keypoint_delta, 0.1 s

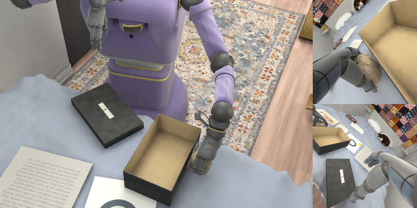R -191 744 1027, 0 100 0, -20 0 -98, 83, tips 17 -11 104, 26 92 107, 7 92 107. L 179 1007 661, -1 100 0, 40 0 92, 67, tips 16 1 107, 26 -81 107, 7 -81 107. Camera 1651, 1 73 68, 100 -2 0

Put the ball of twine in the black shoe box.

R500500500 L503449499493501485506501513t501481502i500520498m500512499
